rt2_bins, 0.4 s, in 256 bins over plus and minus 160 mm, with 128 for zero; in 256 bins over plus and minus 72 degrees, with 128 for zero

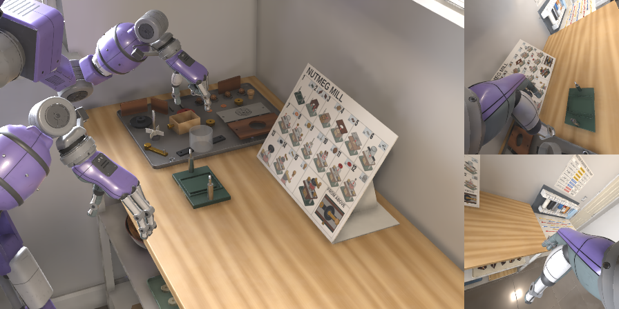R 457 -154 312, 0 0 -100, 100 0 0, 96, tips 15 -12 123, 21 106 124, 4 106 125, -13 107 122. L 330 454 215, 2 9 -100, -100 8 -1, 47, tips 15 -4 124, 15 -89 125, 6 -43 74, -10 -40 66. Base. Camera 1023 -1071 1120, -30 79 -54, 93 36 0

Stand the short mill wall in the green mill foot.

0 128 128 128 128 128 128 0 128 128 128 128 128 128 128 128 128 128 128 128 74 187 101 132 128 125 124 128 128 128 128 128 128 128 128 128 128 128 128 128 128 128
